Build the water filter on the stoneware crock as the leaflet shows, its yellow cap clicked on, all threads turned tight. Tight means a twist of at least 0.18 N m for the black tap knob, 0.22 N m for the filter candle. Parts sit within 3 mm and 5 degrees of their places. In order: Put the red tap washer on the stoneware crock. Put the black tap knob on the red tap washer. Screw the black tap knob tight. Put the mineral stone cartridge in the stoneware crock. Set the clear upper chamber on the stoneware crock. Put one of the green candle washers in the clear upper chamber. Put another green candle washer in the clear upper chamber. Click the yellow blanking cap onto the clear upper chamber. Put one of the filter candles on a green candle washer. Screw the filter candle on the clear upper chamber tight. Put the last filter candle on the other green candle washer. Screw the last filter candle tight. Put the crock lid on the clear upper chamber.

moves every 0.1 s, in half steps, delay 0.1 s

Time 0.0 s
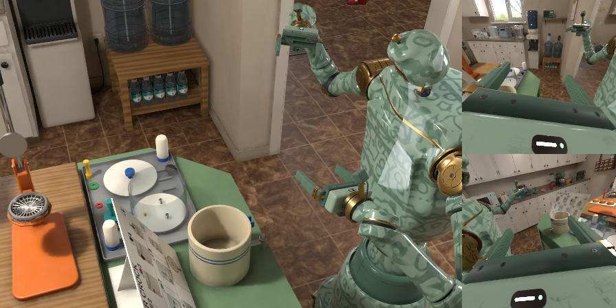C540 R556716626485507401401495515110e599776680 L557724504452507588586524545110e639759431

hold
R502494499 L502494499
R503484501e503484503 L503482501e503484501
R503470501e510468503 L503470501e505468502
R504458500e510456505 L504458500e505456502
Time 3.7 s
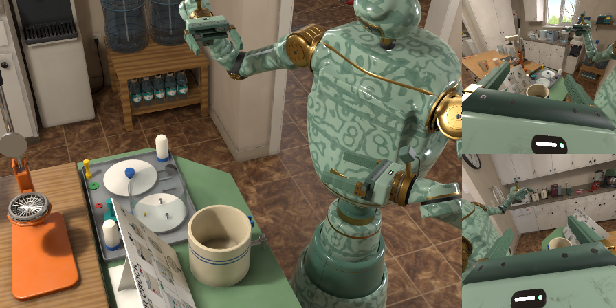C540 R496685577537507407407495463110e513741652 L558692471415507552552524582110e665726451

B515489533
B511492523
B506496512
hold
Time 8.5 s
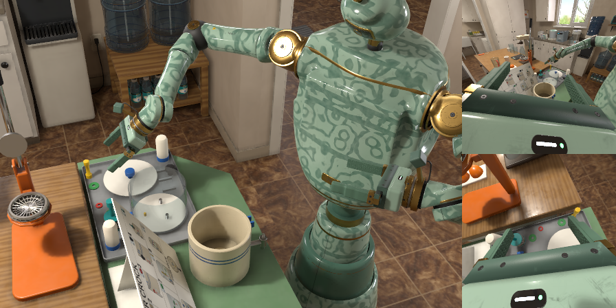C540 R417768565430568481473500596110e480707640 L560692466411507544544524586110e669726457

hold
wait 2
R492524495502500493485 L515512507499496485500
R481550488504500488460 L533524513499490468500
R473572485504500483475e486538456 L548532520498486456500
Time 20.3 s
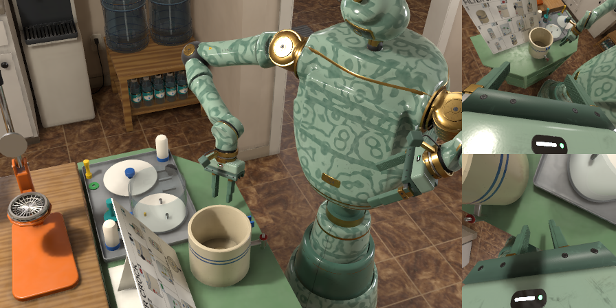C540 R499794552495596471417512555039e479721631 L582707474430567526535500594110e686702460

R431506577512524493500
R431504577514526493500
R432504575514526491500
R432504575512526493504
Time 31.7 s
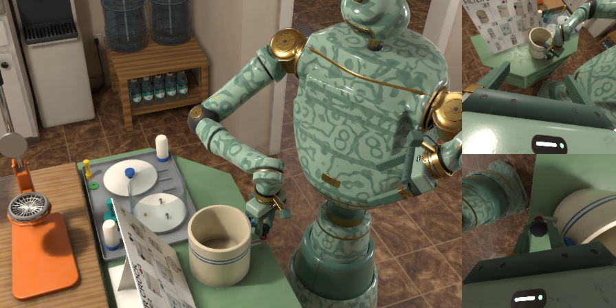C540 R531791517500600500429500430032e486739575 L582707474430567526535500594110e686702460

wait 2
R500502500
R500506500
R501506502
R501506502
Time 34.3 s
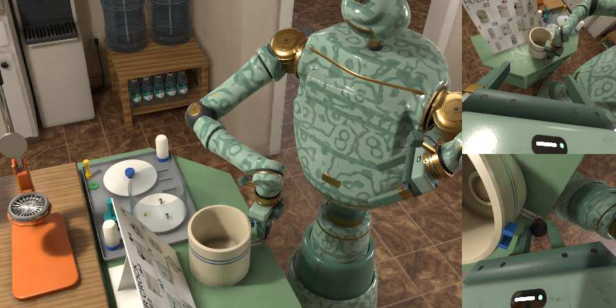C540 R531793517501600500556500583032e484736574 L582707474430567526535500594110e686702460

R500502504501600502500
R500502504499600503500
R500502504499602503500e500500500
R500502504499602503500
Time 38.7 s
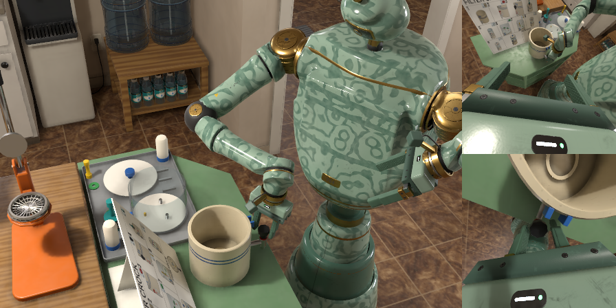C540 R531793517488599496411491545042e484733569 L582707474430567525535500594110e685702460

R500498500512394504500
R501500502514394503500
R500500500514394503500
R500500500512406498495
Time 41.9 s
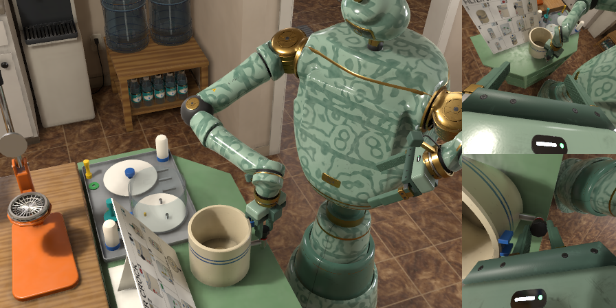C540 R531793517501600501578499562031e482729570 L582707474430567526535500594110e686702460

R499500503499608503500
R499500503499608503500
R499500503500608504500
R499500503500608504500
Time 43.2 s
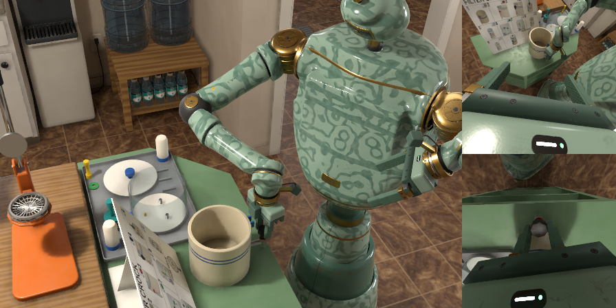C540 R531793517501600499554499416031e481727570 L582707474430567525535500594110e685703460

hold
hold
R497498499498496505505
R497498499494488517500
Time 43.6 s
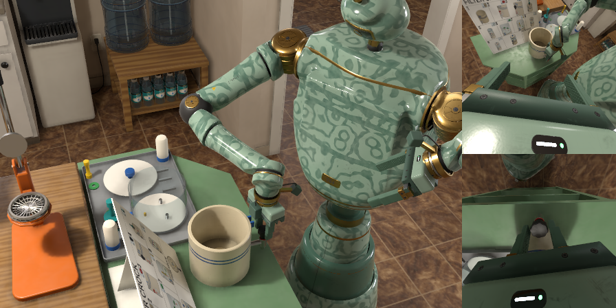C540 R531793517501600500554500416037e481726570 L582707474430567526535500594110e685703460

R500498500496470523500
R500500500502434516500
R500500500509406507500
R499500503514398503500
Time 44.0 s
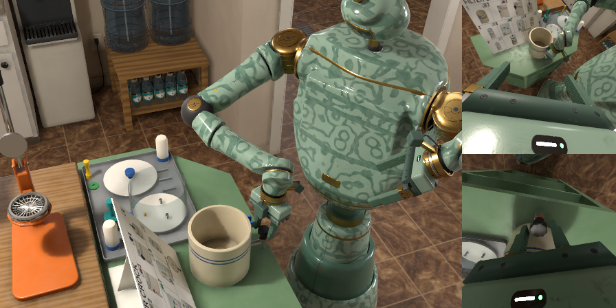C540 R531793517489599496575506434042e482726566 L582707474430567525535500594110e685703460

R499500503514398503500
R500498500514398503500
R502498499514396503500e503504501
R500500500512396504500
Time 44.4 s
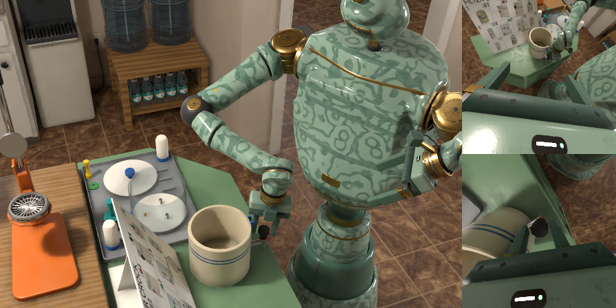C540 R530793517489599497599512507042e482725566 L582707474430567525535500594110e685703460

R500500500512398504500
R501500502514398503500
R501500502514396503500
R500500500512396504500
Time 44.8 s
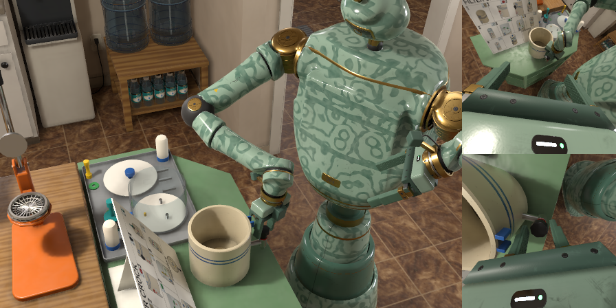C540 R531793517488599497563510577042e483726566 L582707474430567526535500594110e686702460

R500498500512396504500
R501498502514396503500e500506504
R500500500514396503500
R500500500512398504500
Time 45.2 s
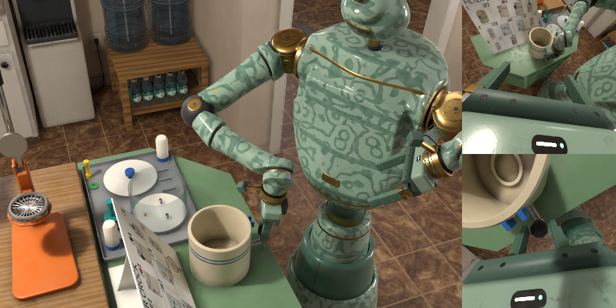C540 R531793517488599496488502599042e483726566 L582707474430567525535500594110e686702460

R500498500512398504500
R501500502512396504500
R501500502514396503500
R500500500514396503500
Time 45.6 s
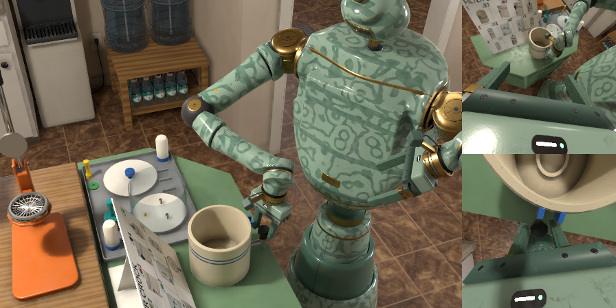C540 R531793517488599496421493560042e483726566 L582707474430567525535500594110e686702460

R500500500512398504500
R501500502512398504500e500506504
R500498500512410498495
R500498500511442483500
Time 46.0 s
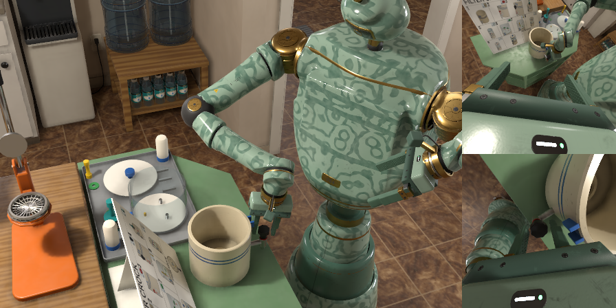C540 R531793517488599495402487485042e483726566 L582707474430567526535500594110e686702460

R501500502509474478500
R501500502505492485500
R500498500500498496500
hold
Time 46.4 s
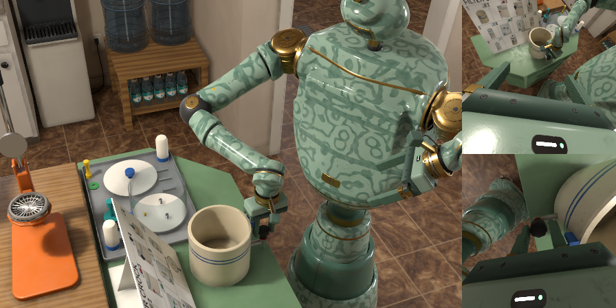C540 R531793517500600500409500457037e481727570 L582707474430567525535500594110e685702460

R502500499500500500462
R501500502
R498500501
hold
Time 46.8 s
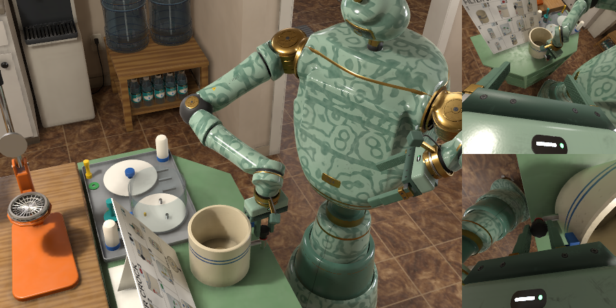C540 R531793517501600500410500457032e481727570 L582707474430567525535500594110e686702460

R498500501501518502500
R498500501501560502500
R498500501499594503500
R498500501499606503500
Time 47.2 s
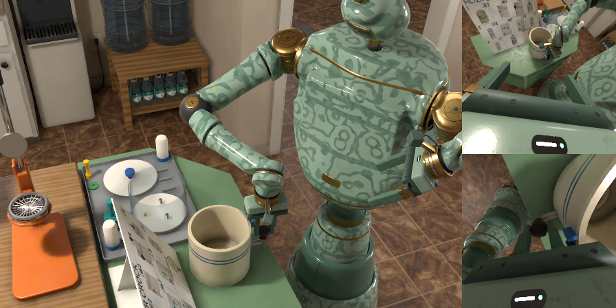C540 R531793517501600500401501487031e481727570 L582707474430567525535500594110e686702460

R498500501499608503500
R498500501499608503500
R498500501499608503500
R498500501499608503500
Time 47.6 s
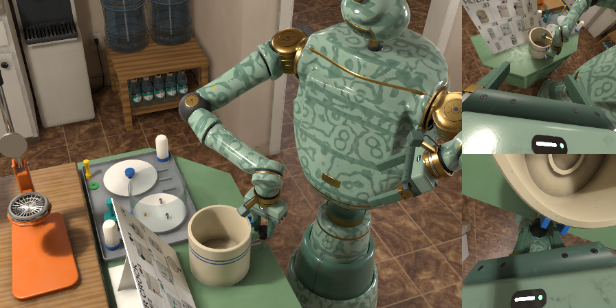C540 R531793517501600500417501556031e481725569 L582707474430567526535500594110e685702460

R498500501499608503500e502500495
R500500500501608502500
R500500500501608502500
R500500500501608502500
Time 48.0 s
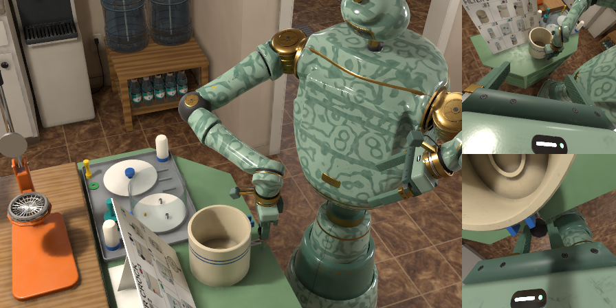C540 R531793517500600500496500600031e480725569 L582707474430567525535500594110e685703460

R500500500501608502500
R500500500498608501500
R500500500498608501500
R500500500498608501500
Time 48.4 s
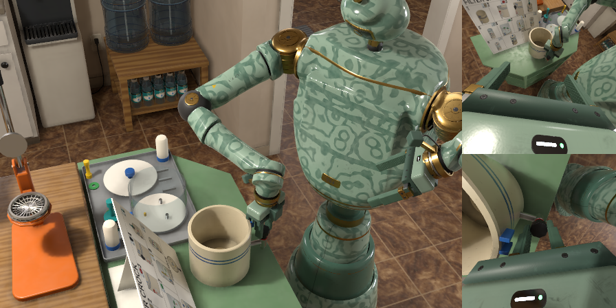C540 R531793518500600501572499570031e480723568 L582707474430567525535500594110e685703460

R499500498499608503500
R499500498499608503500e499500503
R499500498497608503500
R499500498497608503500
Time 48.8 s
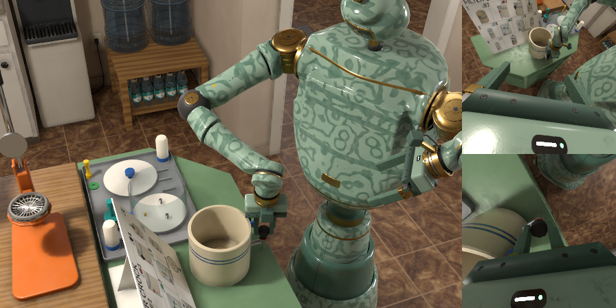C540 R531793518501600501600499494031e480722567 L582707474430567525535500594110e685702460

R497500499499608503500
R497500499499608503500
R497500499500592504500
R497500499500548504500
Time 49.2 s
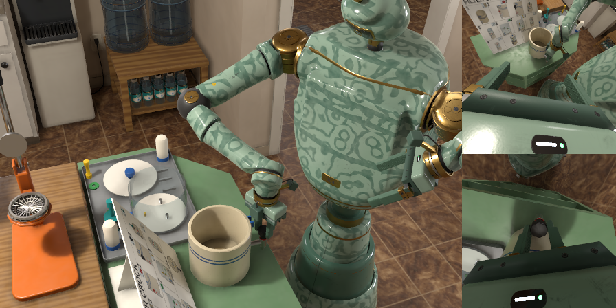C540 R531793518502600500564499423031e480721567 L582707474430567526535500594110e686702460

hold
R497500499501500502500
hold
hold
R500500500500500500500
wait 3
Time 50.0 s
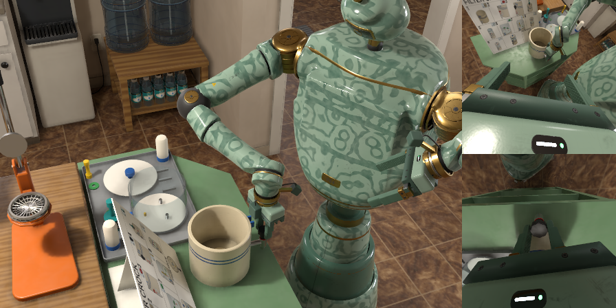C540 R531793518501600500553499415031e480720567 L582707474430567525535500594110e686702460

R500500500500500500510
R500500500500500500506
hold
hold
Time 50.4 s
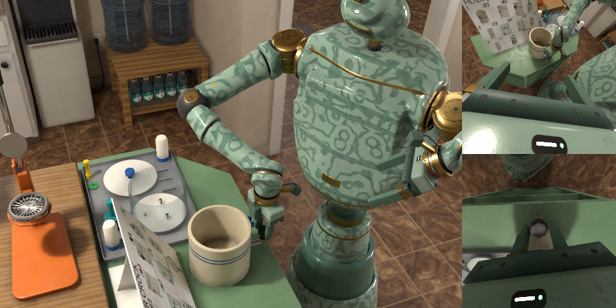C540 R531793517501600500553499415037e480720567 L582707474430567526535500594110e686702460

R500498500500496504505
R498498501496490517500
R497498499494476524500
R499500498500442517500
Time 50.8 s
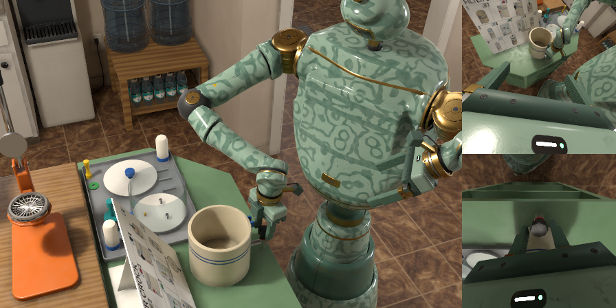C540 R531793517493600497558502419042e480720565 L582707474430567525535500594110e686702460

R500500500509412507500
R499498503512402504500
R499498503512402504500
R501500502512400504500
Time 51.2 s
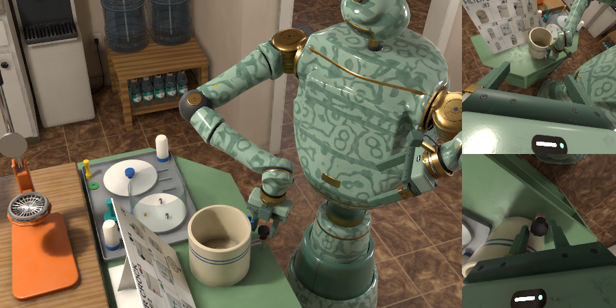C540 R530793517489599496595509471042e481719563 L582707474430567526535500594110e686702460

R502500499514400503500
R500500500514400503500
R500500500512400504500
R501500502512400504500
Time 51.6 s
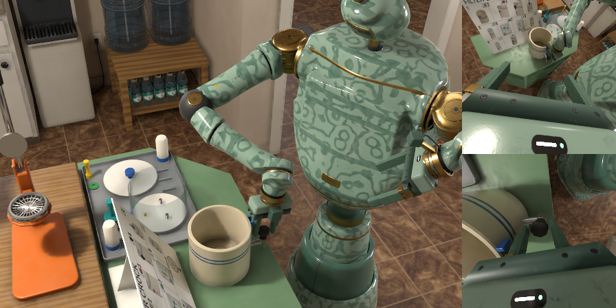C540 R530793517489599496588511547042e482719563 L582707474430567526535500594110e686702460

R501498502512400504500e501506502
R500498500512402504500
R500500500512400504500
R500500500512400504500
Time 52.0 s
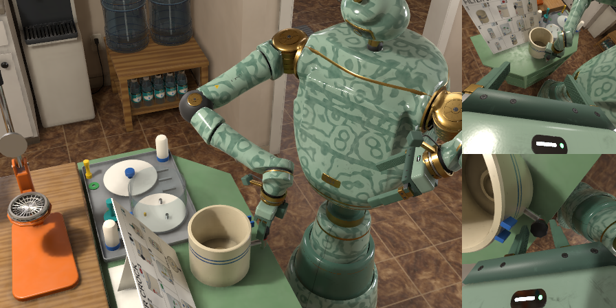C540 R531793517488599496530507595042e482720563 L582707474430567525535500594110e685702460

R500500500512400504500
R500498500512400504500
R500498500512400504500
R501500502512402504500
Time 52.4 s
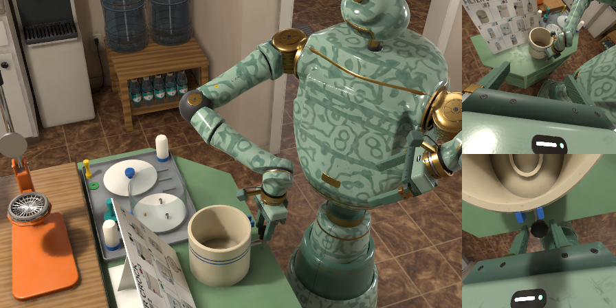C540 R530793517488599496454498589042e482719563 L582707474430567525535500594110e685702460

R501500502512400504500
R500500500512400504500
R500500500512400504500e500506504
R500498500514400503500
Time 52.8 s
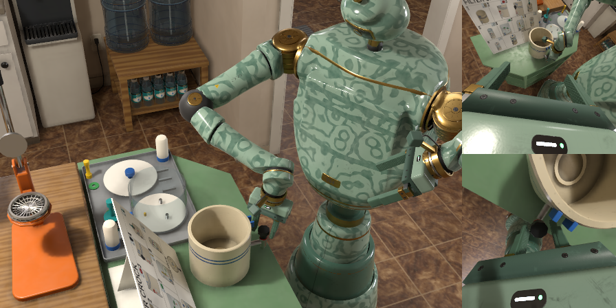C540 R531793517488599495406490531042e482719563 L582707474430567526535500594110e685702460

R500498500514400503500
R500500500512400504500
R501500502511408500495
R501500502510440488500
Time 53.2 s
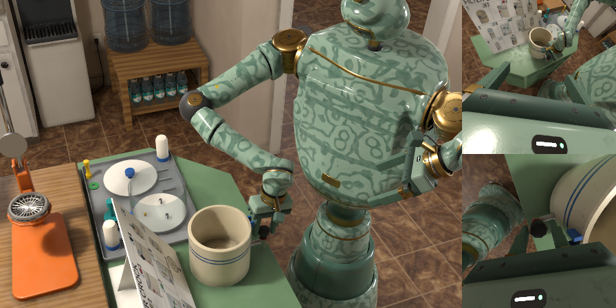C540 R531793517489599496411488456042e482719563 L582707474430567526535500594110e685702460

R501500502509470478500
R500498500504488483500
hold
hold
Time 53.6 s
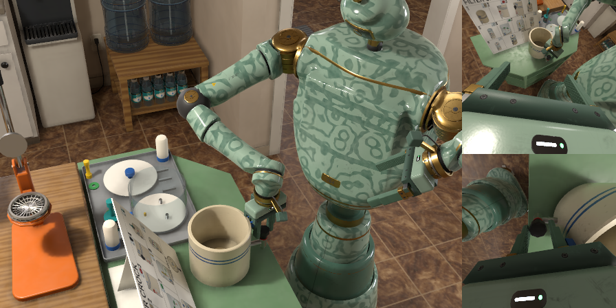C540 R530793517500600499422500437038e480720567 L582707474430567525535500594110e685702460

R503500501500500500462
hold
hold
hold
R498500501501510502500
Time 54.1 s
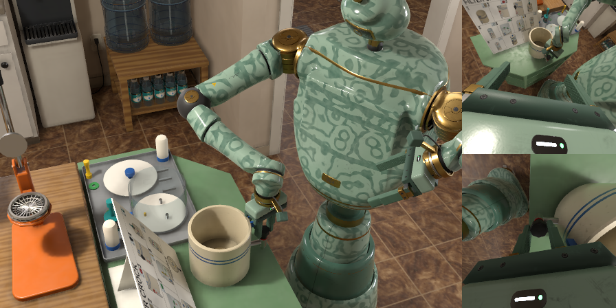C540 R531793517501600499422500437032e480720567 L582707474430567525535500594110e685702460

R498500501501550502500
R498500501498588501500
R498500501498602501500
R498500501499604503500
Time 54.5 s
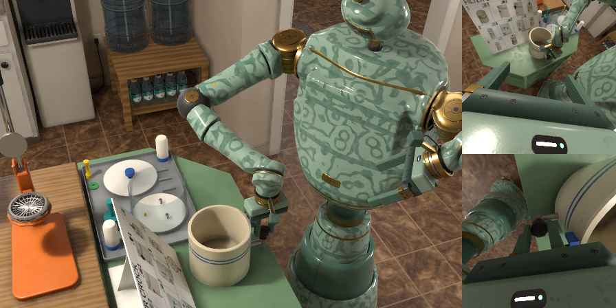C540 R531793517501600500405500469031e480720566 L582707474430567526535500594110e685702460

R498500501499604503500
R498500501499604503500
R498500501499604503500
R498500501501604502500
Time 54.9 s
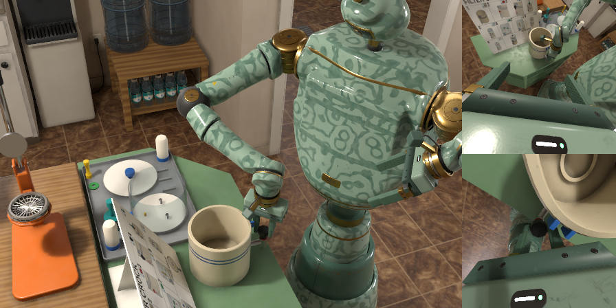C540 R531793517500600500412501547031e480718566 L582707474430567526535500594110e685702460

R498500501501604502500
R498500501499604503500
R498500501499604503500
R500500500500604500500
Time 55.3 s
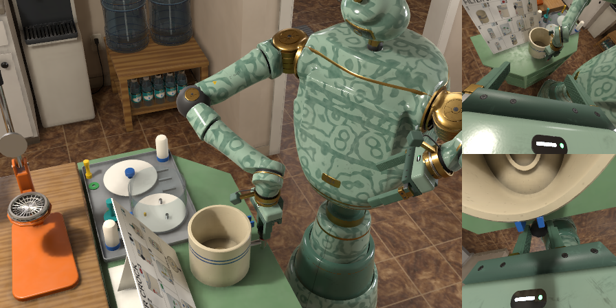C540 R531793518500600500473500596031e480717565 L582707474430567525535500594110e685702460

R499500498498604501500
R499500498498604501500
R499500498498606501500
R499500498498606501500
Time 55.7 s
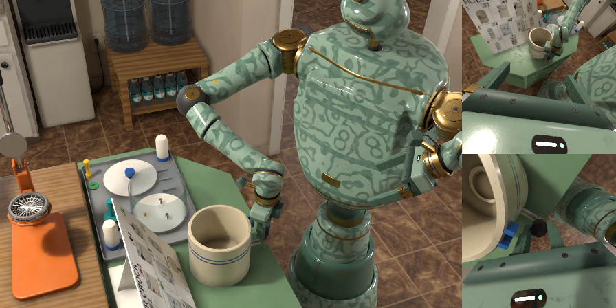C540 R531794518500600501541499591031e480716564 L582707474430567525535500594110e685702460

R499500498498606501500
R499500498499604503500
R499500498499604503500e500500500
R499500498497602503500
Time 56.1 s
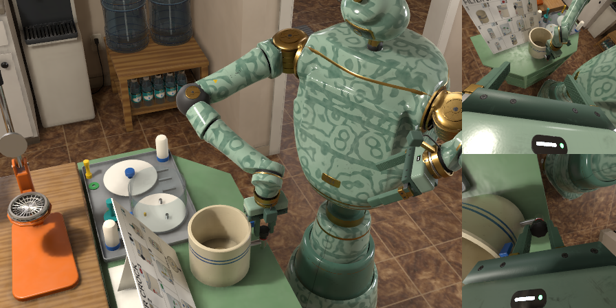C540 R531794518501600501597499523031e480715564 L582707474430567525535500594110e685702460

R497500499497588503500
R497500499499570503500
R497500499499554503500
R497500499499540503500
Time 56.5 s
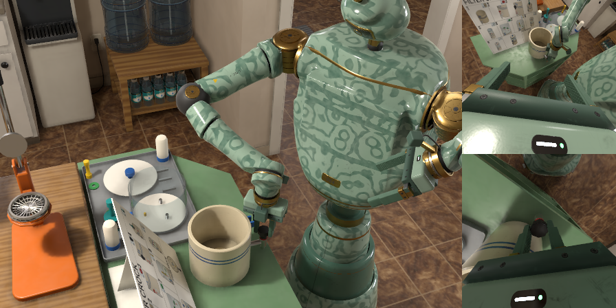C540 R531794518501600500591499458031e479714564 L582707474430567525535500594110e686702460

R497500499501522502500
hold
hold
R497500499501502502510
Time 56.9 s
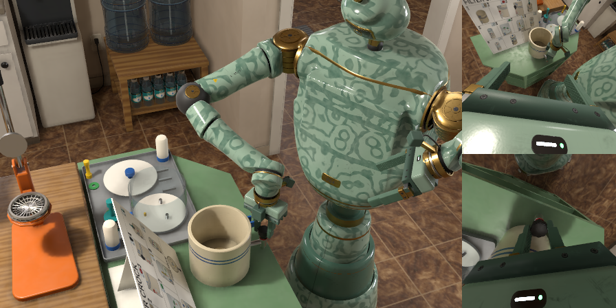C540 R531794518501600500582499442031e480714564 L582707474430567525535500594110e686702460

R497500499501502502506
hold
hold
hold
hold
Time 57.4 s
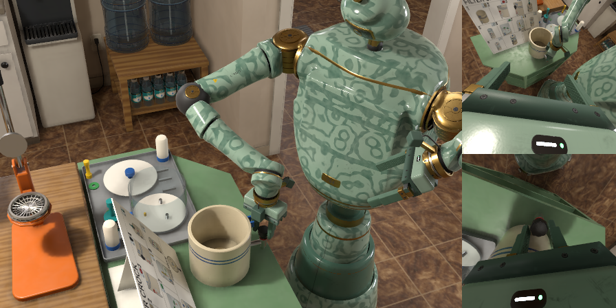C540 R531794517501600500581499442037e480714564 L582707474430567526535500594110e686702460

hold
hold
R500496500
R502476499
R504454500
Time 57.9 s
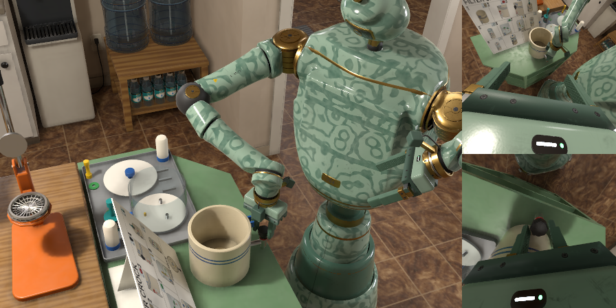C540 R531793517501600500581500442037e480714564 L582707474430567526535500594110e686702460

R512428504
R515412507500498500500
R490416514500484504500
R458432524499466509500
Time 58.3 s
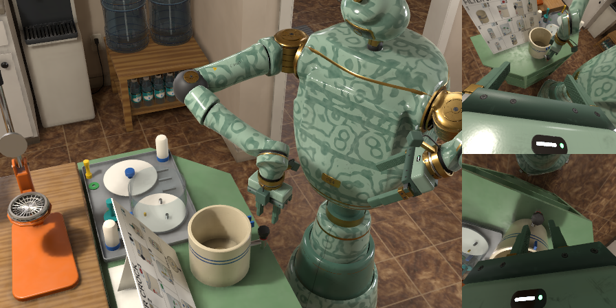C540 R532777519500600500583500444037e478703563 L582707474430567526535500594110e686702460

R429458533498450511500
R410482540499440515500
R401496544501436519500
R400502542503434520500
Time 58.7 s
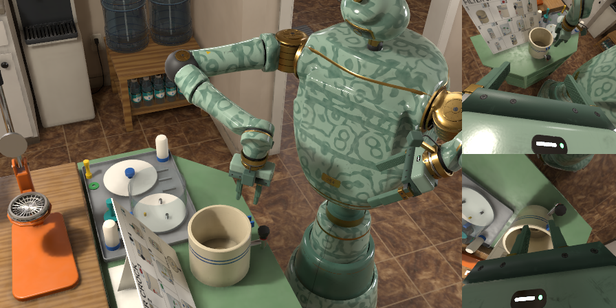C540 R516769526490599495598509480037e472697576 L582707474430567526535500594110e686702460

R401506539506434521500
R396506537507432523500
R395506533509434524500
R395504529510436526500
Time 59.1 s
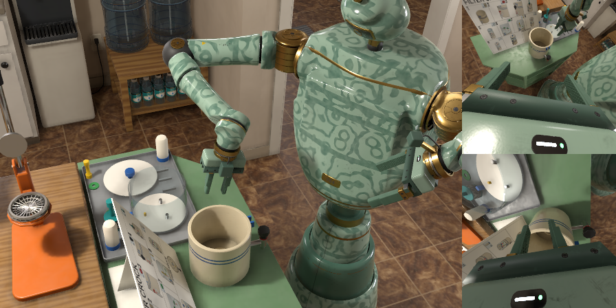C540 R493770534478597490592524530037e468699597 L582707474430567526535500594110e686702460

R395504522512436526500
R393504517514436527500
R391504511517436528500
R392504508517438528500
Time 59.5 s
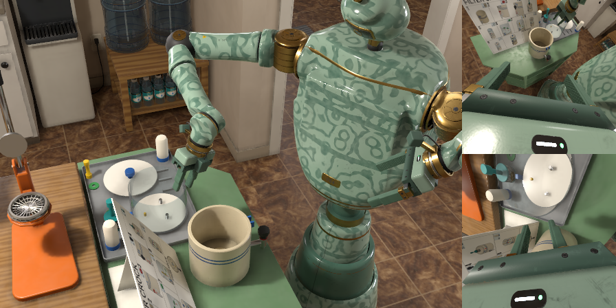C540 R470771537466593485561534572037e469701612 L582707474430567526535500594110e686702460

R393502504519440529500
R393502504522440530500
R393504504524440529500
R393508506525442531500
